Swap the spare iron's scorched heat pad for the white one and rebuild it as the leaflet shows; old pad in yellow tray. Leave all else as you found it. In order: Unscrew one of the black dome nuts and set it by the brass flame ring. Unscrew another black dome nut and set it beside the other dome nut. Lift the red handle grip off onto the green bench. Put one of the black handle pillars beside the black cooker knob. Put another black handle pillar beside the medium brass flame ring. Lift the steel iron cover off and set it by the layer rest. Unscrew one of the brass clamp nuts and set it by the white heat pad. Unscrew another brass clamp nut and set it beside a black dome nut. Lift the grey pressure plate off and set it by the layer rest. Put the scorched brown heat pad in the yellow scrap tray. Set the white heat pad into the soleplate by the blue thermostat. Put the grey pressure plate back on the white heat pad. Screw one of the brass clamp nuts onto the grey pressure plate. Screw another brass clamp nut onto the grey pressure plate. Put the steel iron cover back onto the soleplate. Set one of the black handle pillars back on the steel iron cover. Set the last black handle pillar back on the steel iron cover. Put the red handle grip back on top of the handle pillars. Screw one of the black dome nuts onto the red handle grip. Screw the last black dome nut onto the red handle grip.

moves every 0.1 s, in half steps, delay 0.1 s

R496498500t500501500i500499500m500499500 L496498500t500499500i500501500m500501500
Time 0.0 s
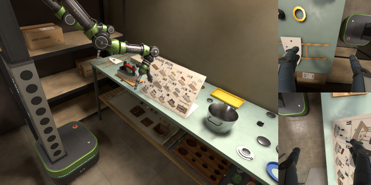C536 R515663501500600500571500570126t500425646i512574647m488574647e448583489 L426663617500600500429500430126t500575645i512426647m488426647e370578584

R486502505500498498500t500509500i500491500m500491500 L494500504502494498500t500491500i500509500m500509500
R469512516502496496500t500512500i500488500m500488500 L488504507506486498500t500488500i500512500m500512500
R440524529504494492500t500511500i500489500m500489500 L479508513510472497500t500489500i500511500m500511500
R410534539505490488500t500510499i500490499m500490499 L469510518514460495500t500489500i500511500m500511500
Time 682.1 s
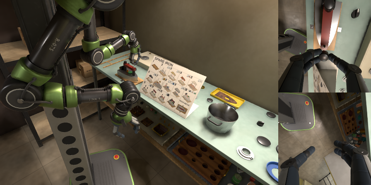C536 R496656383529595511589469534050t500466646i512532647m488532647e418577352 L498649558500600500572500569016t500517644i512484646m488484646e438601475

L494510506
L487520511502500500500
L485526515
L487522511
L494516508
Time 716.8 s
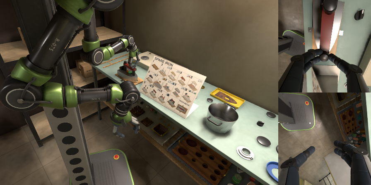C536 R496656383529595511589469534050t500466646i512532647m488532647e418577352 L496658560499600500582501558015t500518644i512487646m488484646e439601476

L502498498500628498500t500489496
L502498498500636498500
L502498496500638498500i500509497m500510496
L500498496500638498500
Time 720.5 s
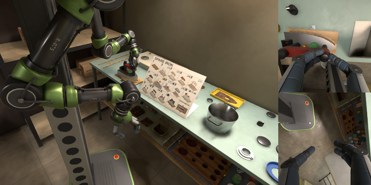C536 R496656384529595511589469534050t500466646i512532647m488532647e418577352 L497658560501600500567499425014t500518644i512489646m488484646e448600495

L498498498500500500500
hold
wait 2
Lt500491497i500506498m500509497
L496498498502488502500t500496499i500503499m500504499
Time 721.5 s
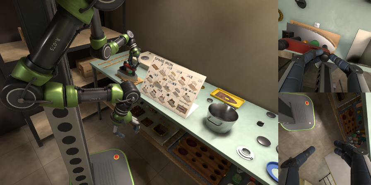C536 R496656384529595511589469534050t500466646i512532647m488532647e418577352 L496658560499600500591501460019t500521644i512487646m488482647e445601488

L500498498500360498500
L500498500502360498500
L500498500502364498500
L502496500502372498500t500503501i500500501m500502500
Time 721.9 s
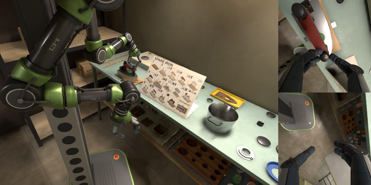C536 R496656383529595511589469534050t500466646i512532647m488532647e418577352 L496658560499600499592502540020t500521644i512487646m488482647e440601478

L504496500504404498500m500505500
Li500499500
Lt500498500i500502499m500502499
Lt500493498i500506498m500505498
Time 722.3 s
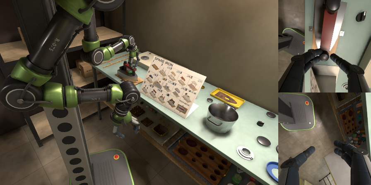C536 R496656383529595511589469534050t500466646i512532647m488532647e418577352 L496658560499600500568501573022t500523645i512485647m488483647e438601475

L502498502500528498500t500488496i500509496m500509496
L502498502500568500500
L502498502500602500500t500491498i500510497m500509497
L502496500502622498500
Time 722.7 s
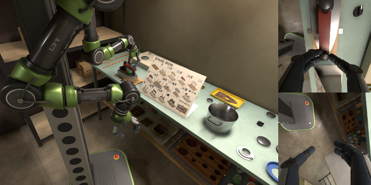C536 R496656383529595511589469534050t500466646i512532647m488532647e418577352 L496658560499600500587501549016t500518644i512487646m488484646e439601476

L502496500500632498500
L502496500500636498500t500492497
L502498500498638498500
L500498500498638498500
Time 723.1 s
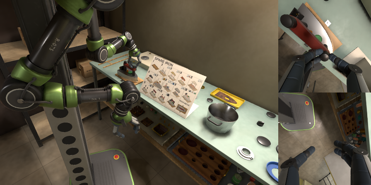C536 R496656383529595511589469534050t500466646i512532647m488532647e418577352 L496658560499600501596501471015t500518644i512488647m488484646e444601486

L500496500498616498500t500495498i500505498m500504498
L500496498498574498500t500499500i500501500m500501500
L500496498500512500500t500501500i500498500m500498500
L500498500500446502500t500502500i500497500m500497500
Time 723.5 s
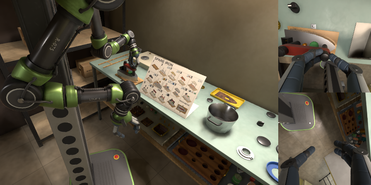C536 R496656384529595511589469534050t500466646i512532647m488532647e418577352 L496658560501600500570499428018t500520645i512487647m488483647e448600494

L500498500500396502500t500502500
L498498500500370500500
L498498498500362500500
L500498500502362498500t500499500i500496500m500499500
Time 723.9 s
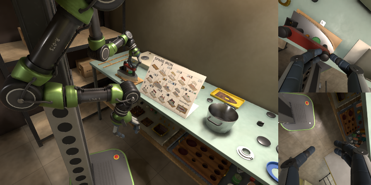C536 R496656383529595511589469534050t500466646i512532647m488532647e418577352 L496658560499600500598501479022t500522645i512485647m488481646e445601487

L500500500502366498500i500495500
L500500500502372498500
L500498500502386500500t500497501i500505500m500505500
L502498502502424498500t500497501i500505500m500505500
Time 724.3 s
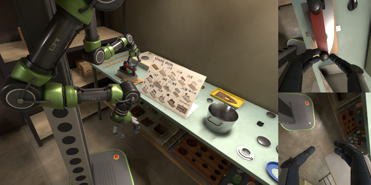C536 R496656383529595511589469534050t500466646i512532647m488532647e418577352 L496658560499600499583501555023t500521645i512480647m488480646e439601477

L502498500t500496501i500505500
L502498500502490500500t500495500i500506500m500500499
L502500500502508500500t500497500i500501500m500500499
L502500500500544502500t500495498i500504498m500506498
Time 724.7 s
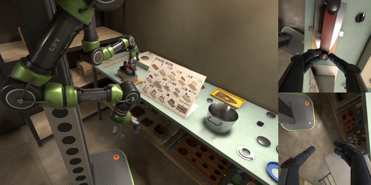C536 R496656383529595511589469534050t500466646i512532647m488532647e418577352 L496658560500600501568500573018t500517646i512485648m488480647e438601475

L500500498500582500500t500493497i500507497m500510498
L500500498500612500500t500492496m500510497
L500500498500628498500t500491496i500508497
L500498500500634498500t500489496m500509497
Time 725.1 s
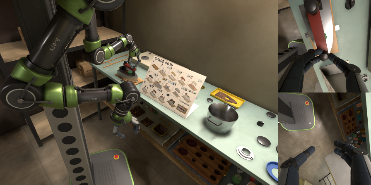C536 R496656383529595511589469534050t500466646i512532647m488532647e418577352 L496658560499600500597501524015t500517645i512486646m488483646e441601479

L500498500500638498500t500491497i500506498m500506498
L500498500500638500500t500490497m500507498
L498498500500634500500t500489496i500507498m500508498
L498498500498600500500t500488495i500508497
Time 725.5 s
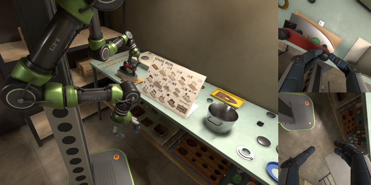C536 R496656383529595511589469534050t500466646i512532647m488532647e418577352 L496658560500600501584500445015t500518645i512487646m488483646e446601490

L498498500498556500500t500487495m500509497
hold
hold
hold
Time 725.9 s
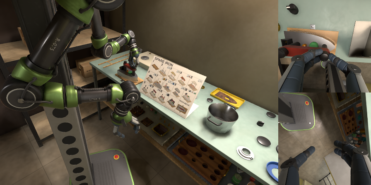C536 R496656384529595511589469534050t500466646i512532647m488532647e418577352 L496658560501600500567500426015t500517645i512487646m488483647e448600494

Lt500489496i500507497m500508497
L498498498500492500500t500496499i500503499m500503499
L498498498500454500500t500501500i500499500m500499500
L498498498500410500500t500502500i500498500m500498500
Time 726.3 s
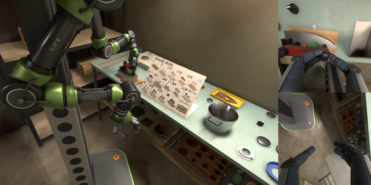C536 R496656383529595511589469534050t500466646i512532647m488532647e418577352 L496658560501600500570500428016t500518645i512487646m488483647e448600494

L498498500500378500500t500503500i500497500m500497500
L498498498500364500500i500497500m500497500
L500498498502362500500i500497500m500498500
L500498498502362500500
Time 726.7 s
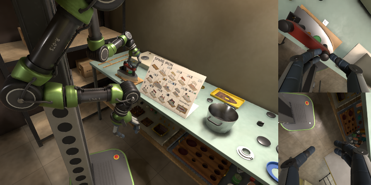C536 R496656383529595511589469534050t500466646i512532647m488532647e418577352 L496658560499600500600501501022t500521646i512483646m488480647e442601482

L500498500502368498500i500497500
L502498502502376498500t500498500i500501500m500502500
L502498502504408498500t500499500i500505500m500505500
Li500505500
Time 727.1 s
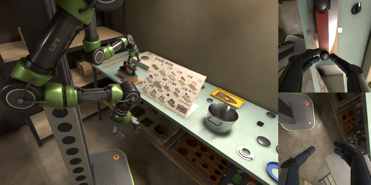C536 R496656383529595511589469534050t500466646i512532647m488532647e418577352 L496658560499600500573501568021t500520646i512483646m488481647e438601475

Li500505500m500505500
L500500500500498500500t500497499i500501499m500502499
L502500498500528500500t500494498i500504498m500505498
L502500498500568500500t500489496i500507497m500508497
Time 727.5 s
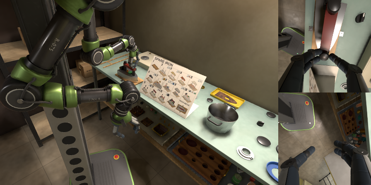C536 R496656383529595511589469534050t500466646i512532647m488532647e418577352 L496658560500600501570500571018t500519645i512485646m488482647e438601475

L502500498500602500500t500488496i500509497m500509497
L502500500500624500500
L502498498500632500500m500509497
L500498498500636498500
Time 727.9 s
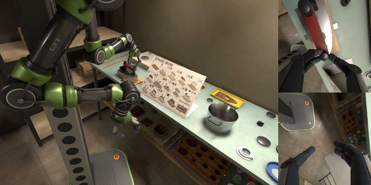C536 R496656383529595511589469534050t500466646i512532647m488532647e418577352 L496658560499600501598501522016t500518645i512486646m488483646e440601478

L500498498498638498500
L500498498498638498500
L500498498498616500500t500494498i500505498m500505498
L500498498498574500500t500499500i500501500m500501500
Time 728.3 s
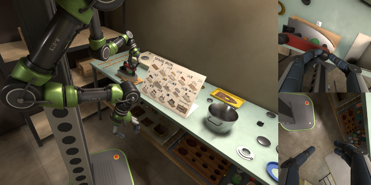C536 R496656383529595511589469534050t500466646i512532647m488532647e418577352 L496658560500600501582500443016t500518645i512486646m488484646e445601489

L498498500498512500500t500501500i500499500m500499500
L498498500500446500500t500503500i500498500m500497500
L498500498500410500500i500498500
L500498498500414500500
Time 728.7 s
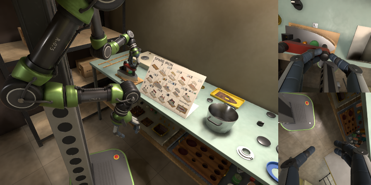C536 R496656384529595511589469534050t500466646i512532647m488532647e418577352 L496658560500600500586500449021t500521645i512484646m488481647e446601490

L500498498500434500500
L500498500502448500500t500499500i500497500
L500500500502454500500i500497500
L500500500502454498500i500497500
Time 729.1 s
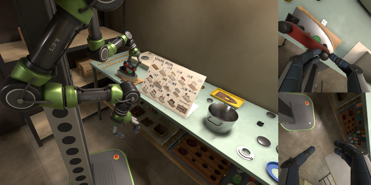C536 R496656383529595511589469534050t500466646i512532647m488532647e418577352 L496658560500600500599500483022t500520645i512481647m488480647e443601484

L500500500500440500500
L498500500500412500500
L498498500500388500500
L500498498502378500500t500501500
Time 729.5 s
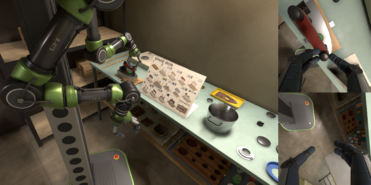C536 R496656383529595511589469534050t500466646i512532647m488532647e418577352 L496658560499600500595501530023t500520645i512480647m488480647e440601478

L500498500502386498500t500496501i500505500m500505500
L502498500502424498500t500501500
Lt500501500i500505500m500505500
Li500505500m500501500
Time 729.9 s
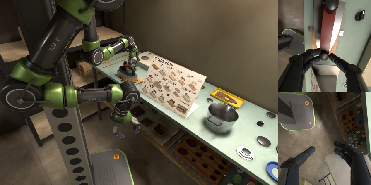C536 R496656383529595511589469534050t500466646i512532647m488532647e418577352 L496658560500600500568500573020t500520645i512483647m488482647e438601475

L500500500500508500500t500497499i500502499m500503499
L502500500500544500500t500492498i500505498m500506498
L502500500500582500500t500488496i500508496m500510496
L502500500500612500500t500488496i500509496m500510496
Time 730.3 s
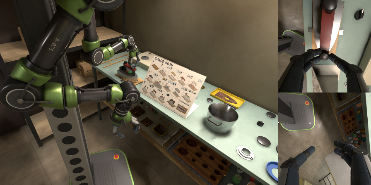C536 R496656383529595511589469534050t500466646i512532647m488532647e418577352 L496658560499600500582500558017t500519645i512485646m488484647e439601475

L500500498500628500500m500508497
L500498500500636498500
L500496500500636498500m500505498
L500496502500614498500i500509497m500504499
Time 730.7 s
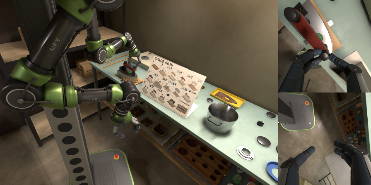C536 R496656383529595511589469534050t500466646i512532647m488532647e418577352 L496658560499600501600501494015t500517644i512485646m488486645e442601481

L500496502498584498500
L500500500500474500500
hold
hold
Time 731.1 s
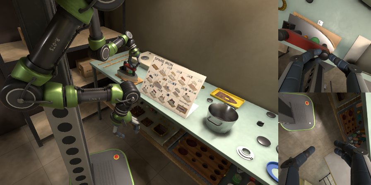C536 R496656384529595511589469534050t500466646i512532647m488532647e418577352 L496658560500600501595500467015t500517644i512485646m488486646e445601488

hold
hold
Lt500494498i500505498m500504499
Lt500499500i500501500m500501500
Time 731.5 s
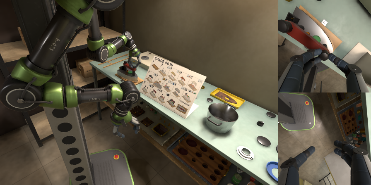C536 R496656384529595511589469534050t500466646i512532647m488532647e418577352 L496658560500600501597500478015t500517645i512485646m488485646e443601485

Lt500501500i500499500m500499500
L498496498t500503500i500497500m500497500
L498484498t500503500i500496500m500496500
L498468498t500506500i500492500m500492500
L500444498t500507500i500492500m500492500
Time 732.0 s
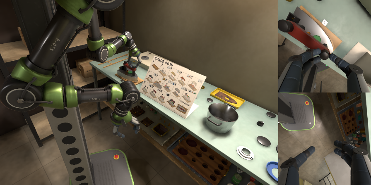C536 R496656384529595511589469534050t500466646i512532647m488532647e418577352 L496656560500600501598500478023t500522645i512481646m488481646e443601484

L498428496t500504500i500494500
L489420485500494500500
L478424469500490500500t500504500i500495500m500495500
L461436444498482500500t500513500i500488500m500487500
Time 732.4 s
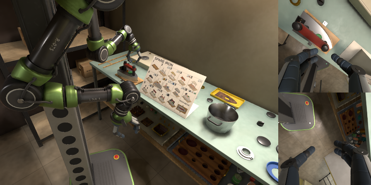C536 R496656384529595511589469534050t500466646i512532647m488532647e418577352 L495643557500600501598500481035t500526645i512474646m488475646e442601482

L448448427498478500500i500488500m500487500
L442464419498476500500
L446476423498476500500
L459486440498480500500
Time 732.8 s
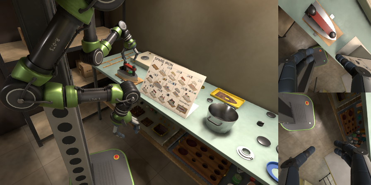C536 R496656383529595511589469534050t500466646i512532647m488532647e418577352 L485636544500600500600500494058t500538645i512463646m488463646e436600468

L472492458500486502500
L485498479
L494500492
hold
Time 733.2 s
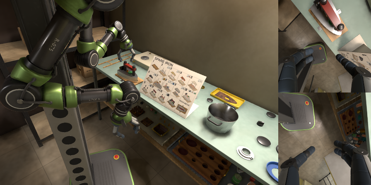C536 R496656383529595511589469534050t500466646i512532647m488532647e418577352 L482635539500600500600500500059t500539645i512463646m488462646e434599461

hold
hold
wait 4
L500502502
hold
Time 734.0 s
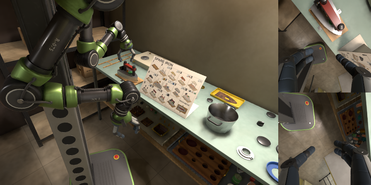C536 R496656383529595511589469534050t500466646i512532647m488532647e418577352 L482635539499600500600501500059t500539645i512463646m488462646e434599461

hold
hold
hold
hold
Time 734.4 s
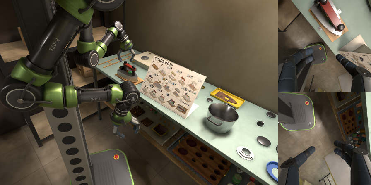C536 R496656383529595511589469534050t500466646i512532647m488532647e418577352 L482635539499600500600501500059t500539645i512463646m488462646e434599461

hold
hold
hold
hold
